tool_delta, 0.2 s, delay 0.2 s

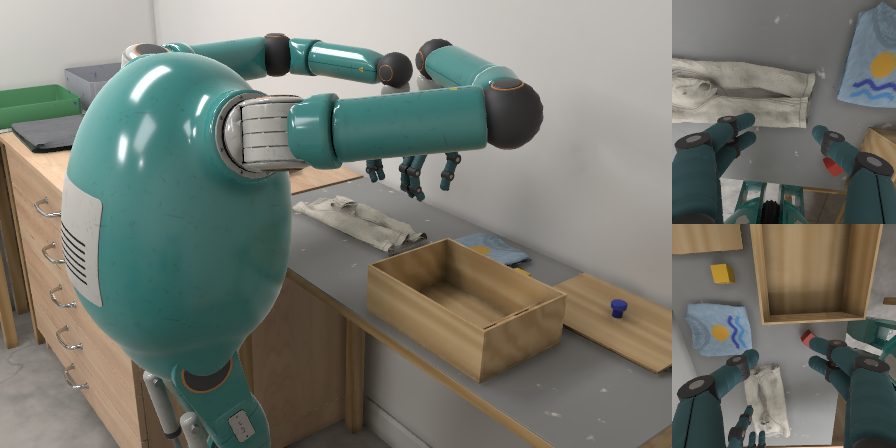R 180 472 1271, 1 100 0, -80 1 -60, 55, tips 0 -37 146, 12 35 146, -12 35 146. L 123 532 1480, 0 100 1, 66 0 -75, 62, tips 0 40 146, 12 -40 147, -12 -39 147. Base. Camera 677, 0 40 92, 100 -1 0

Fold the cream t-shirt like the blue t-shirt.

R500500500500500500501t500500500i500500500m500500500 L505507533500500502466t500483497i500514498m500514498 B500500500
